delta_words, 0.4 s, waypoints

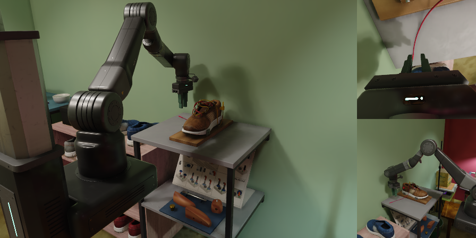R 14 375 1351, 0 100 -1, -67 -1 -75, 22. Base. Camera 1253, -1 32 95, 100 3 0

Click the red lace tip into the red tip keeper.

R left 8 down 36 away 21 cw 17 B500500500
